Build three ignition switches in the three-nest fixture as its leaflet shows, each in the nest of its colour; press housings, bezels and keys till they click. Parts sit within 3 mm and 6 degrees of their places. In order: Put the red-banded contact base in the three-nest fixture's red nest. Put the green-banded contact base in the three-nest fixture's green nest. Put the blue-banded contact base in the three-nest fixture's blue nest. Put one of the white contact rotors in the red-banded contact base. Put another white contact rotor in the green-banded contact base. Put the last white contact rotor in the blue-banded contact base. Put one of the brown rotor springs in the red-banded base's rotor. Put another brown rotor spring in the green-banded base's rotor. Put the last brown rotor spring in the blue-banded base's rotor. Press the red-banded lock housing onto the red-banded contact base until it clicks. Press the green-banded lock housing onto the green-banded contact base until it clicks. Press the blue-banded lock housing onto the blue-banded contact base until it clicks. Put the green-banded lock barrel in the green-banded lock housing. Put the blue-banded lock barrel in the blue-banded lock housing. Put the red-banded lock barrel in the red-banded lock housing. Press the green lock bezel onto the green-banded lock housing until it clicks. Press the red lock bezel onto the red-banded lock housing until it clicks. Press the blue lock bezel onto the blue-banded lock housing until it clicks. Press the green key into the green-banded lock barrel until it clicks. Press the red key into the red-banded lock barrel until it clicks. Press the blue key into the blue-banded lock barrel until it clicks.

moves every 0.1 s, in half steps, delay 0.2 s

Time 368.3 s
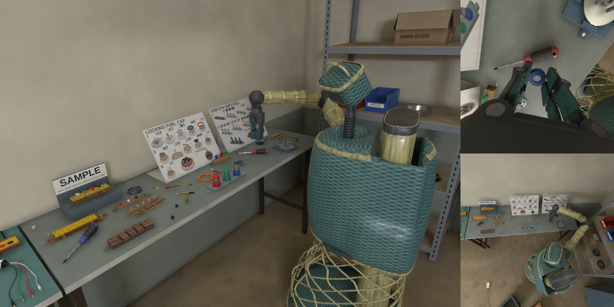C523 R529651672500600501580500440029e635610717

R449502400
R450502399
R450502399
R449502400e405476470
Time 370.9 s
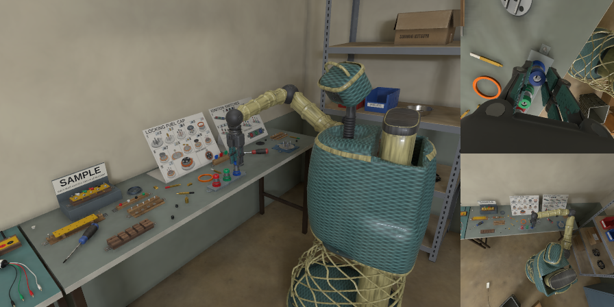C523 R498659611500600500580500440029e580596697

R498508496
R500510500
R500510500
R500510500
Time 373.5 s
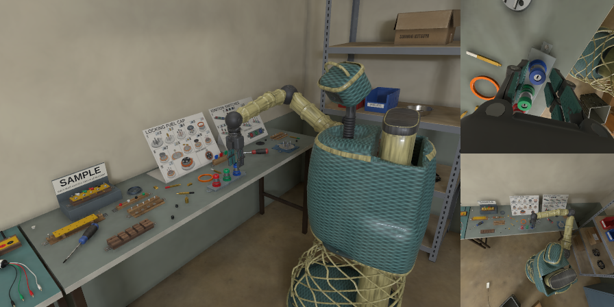C523 R497660611500600500580500440042e579596697

R482482599498504499500
R480490605500506500500
R479498606502508501500e537524527
R479500606502508501500
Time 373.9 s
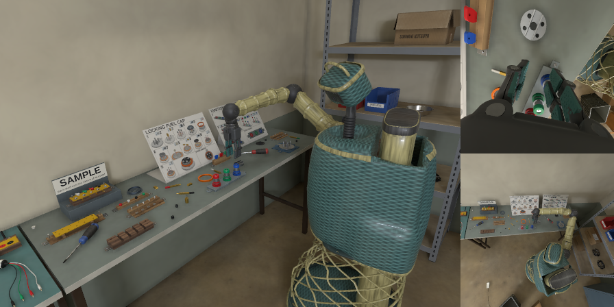C523 R494654628501600499578499438042e587596701

R478502611500508500500
R481504607503506500500
R482510599503504500500
R483512584502504501500
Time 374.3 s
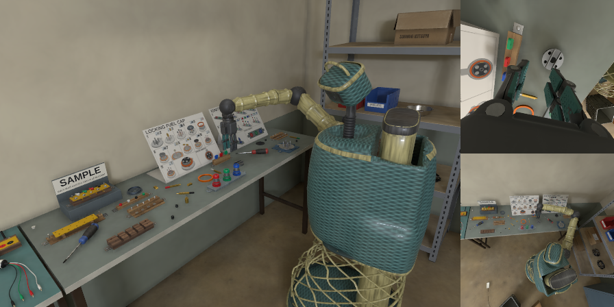C523 R489655655501600499574499433042e596602707

R487516562502504501500
R492520538
R495518516
R498514506
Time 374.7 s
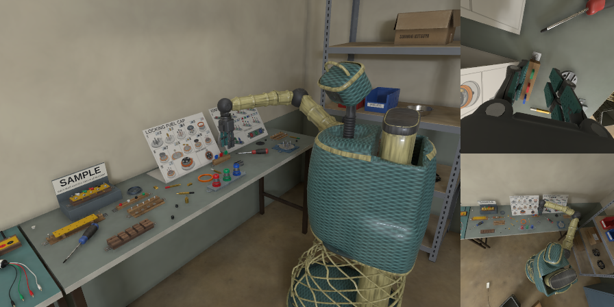C523 R486659670501600499572499431042e598605709

hold
hold
hold
R501510498500500500482e502512504
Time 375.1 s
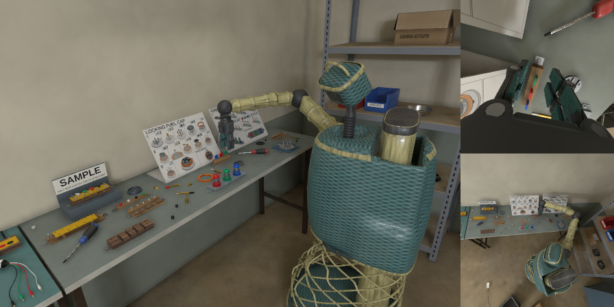C523 R486660671501600500572500431042e598605709

R503522500
R502528501
R500524500
R500518497
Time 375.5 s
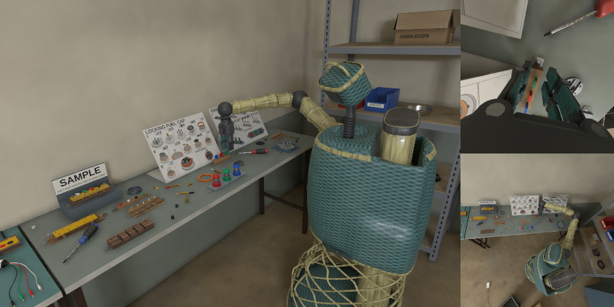C523 R486664671501600500572499431024e599608710

R501512498
R500508500
hold
hold
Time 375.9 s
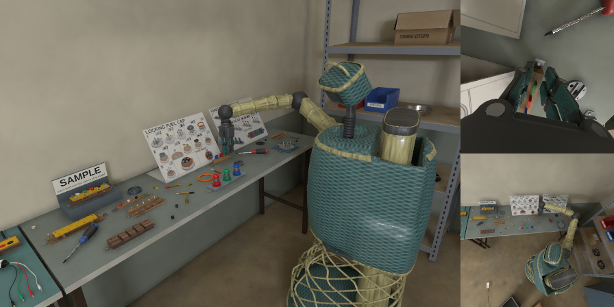C523 R486668671501600500572500431024e599609710

hold
R501498498500500500476
hold
hold
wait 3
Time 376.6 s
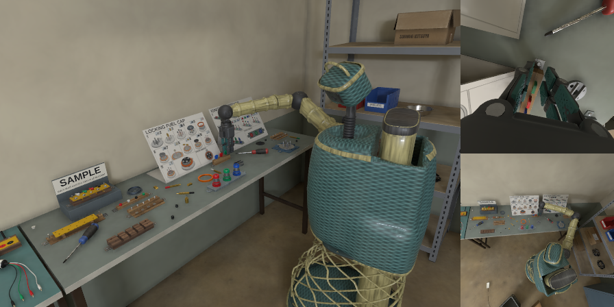C523 R486667671501600500572500431024e599609710

hold
hold
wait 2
R500484500
R500464497
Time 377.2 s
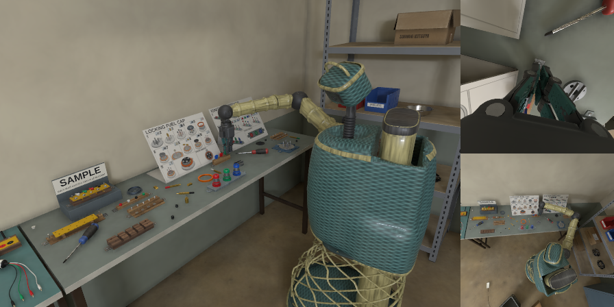C523 R486667671501600500572500431004e599609710

R500438490502500501500
R500424480
R501426451
R501440424e477468481
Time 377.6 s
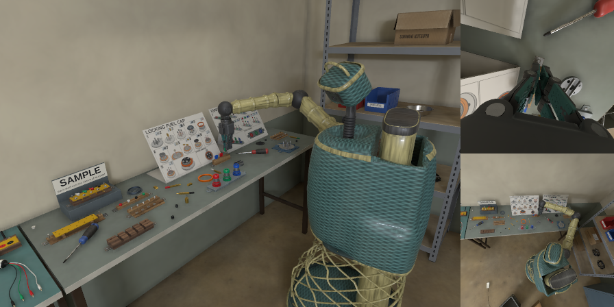C523 R486660670500600500572500431004e599606709

R503460408e471474479
R504474401e468474476
R504486396498500499500e463476476
R503492395e462478474
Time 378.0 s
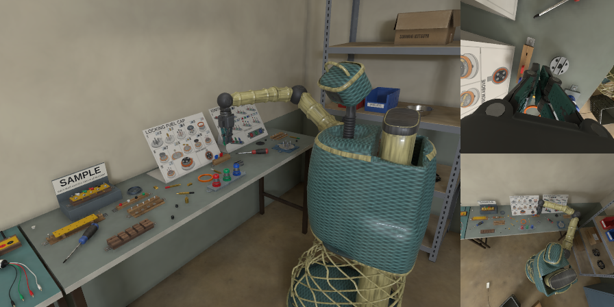C523 R487646653500600501572501431004e593597704

R503496395
R504498396
R504502396
R503506398
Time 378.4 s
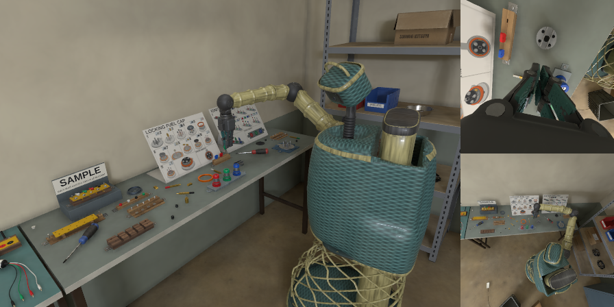C523 R488644630500600501572501431004e584591697

R502508410
R503510425e462494474
R503514445
R500516466
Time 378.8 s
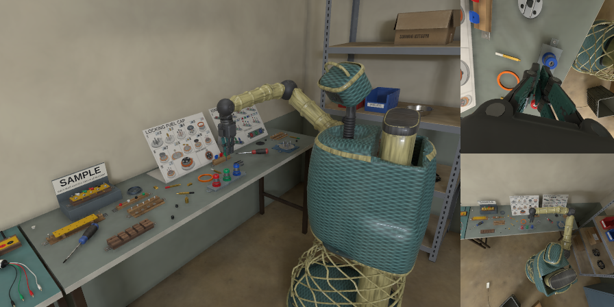C523 R488646609500600501572501431004e574587689

R500514483
R500512493
R501508498
hold
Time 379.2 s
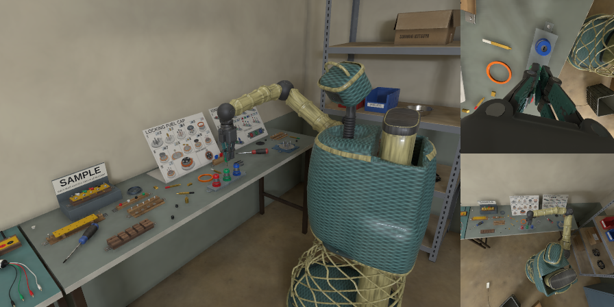C523 R489649602500600501572500431004e571588688

hold
hold
R497502498
R495504494500498500500
R493506492
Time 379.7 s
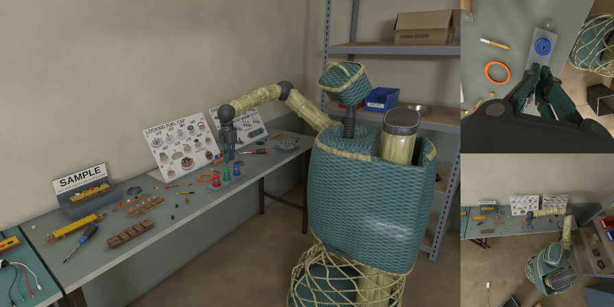C523 R489650602500600500572500431004e571588688

R495508494500498500500
R496508495500498500500
R498508499
R500510500
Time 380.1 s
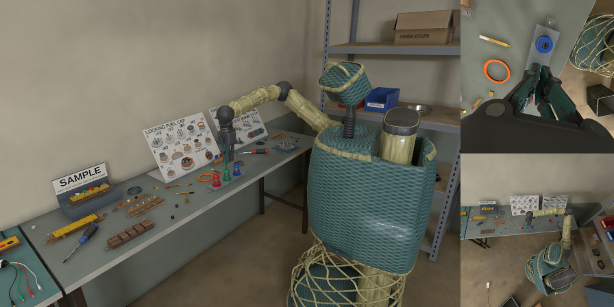C523 R488651600500600500573500432004e569589687

R501510498
R501510498
R500510500
R500510500
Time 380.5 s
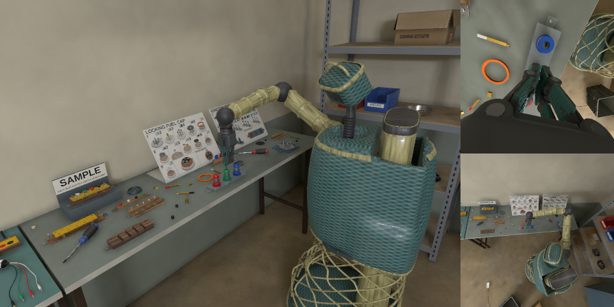C523 R487654600500600500574500432004e569589687

R500510500
R500512500
R500514500
R500512500
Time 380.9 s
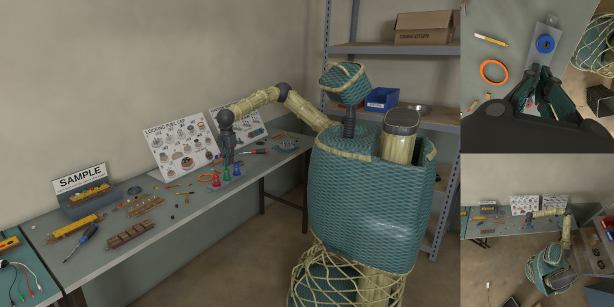C523 R487655600500600500574500432004e569590687

R500512500
R500514500
R500516500
R498516499
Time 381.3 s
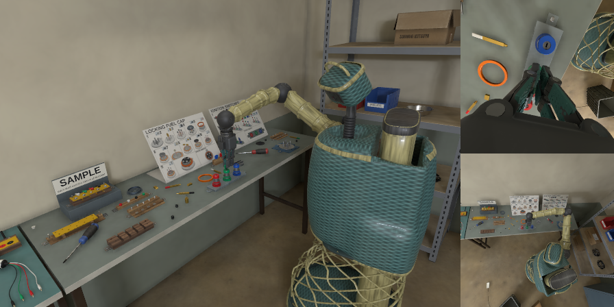C523 R488657600500600500574500432004e569591688

R498514499
R498500499500500500500
hold
R500502500
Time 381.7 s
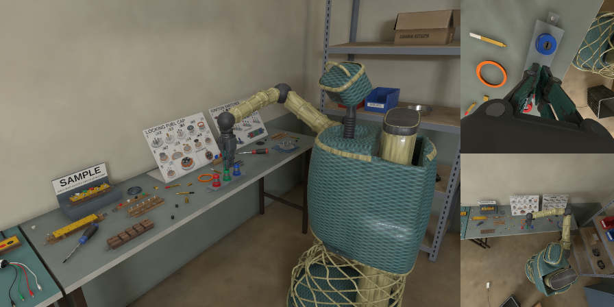C523 R488659600500600500574500432004e569591688

hold
hold
hold
R500502500501500498514
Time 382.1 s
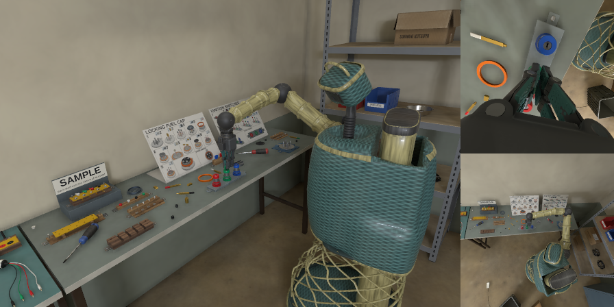C523 R488659600500600500574500432004e569591688

hold
hold
hold
hold
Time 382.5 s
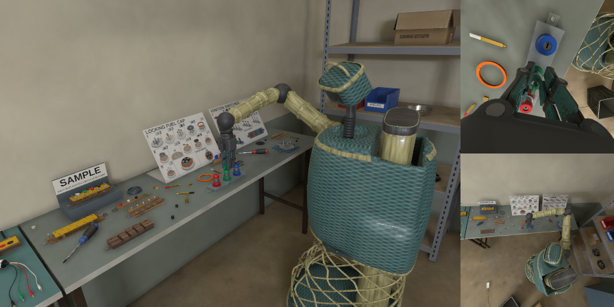C523 R488659601500600501574500432020e568591688

hold
R498482499500500500504
R499464504
R497456528
R493458557
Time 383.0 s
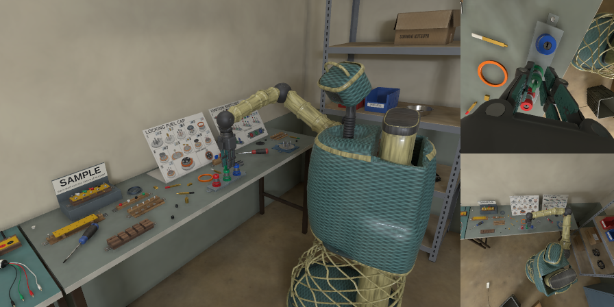C523 R487655601500600500574500432024e569590687

R488470583
R486484599
R486494604
R485498605500502500500e537526534
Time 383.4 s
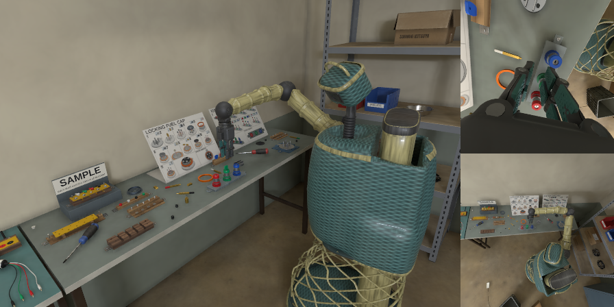C523 R485648618500600500574500432024e578590693

R485500605e533530532
R485504605
R487510605
R485516601
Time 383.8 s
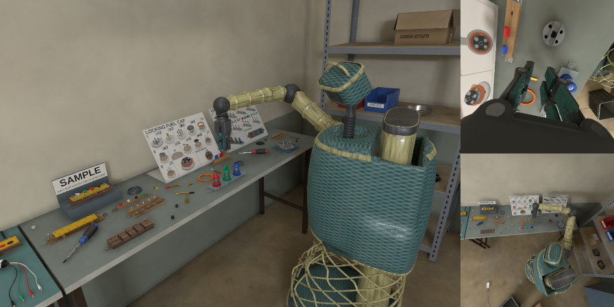C523 R482648638500600499573499432024e584595699

R488528588
R491536570502502501500
R494538542
R497534518
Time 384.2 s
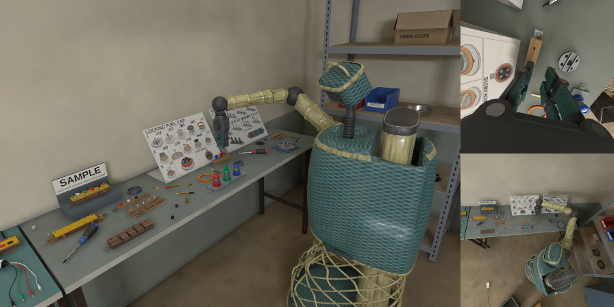C523 R479654661501600499572499431024e590601705

R499524504
R500516500
hold
hold
